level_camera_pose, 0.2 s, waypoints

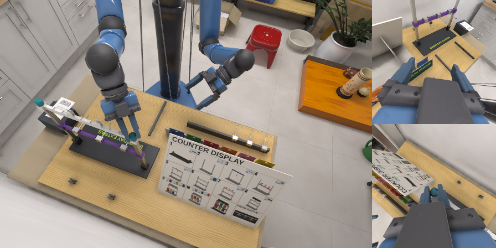R -129 561 264, 26 79 -55, -90 0 -43, 20. L 66 649 477, -76 56 -33, -40 1 92, 94. Base. Camera 1763, 5 88 48, 100 -5 0
R468640316526579445410500457020 L516662369424556467460501592094 B500500500

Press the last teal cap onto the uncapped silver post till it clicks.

R468644315526581447410500457000 L516663368424556467460500592094
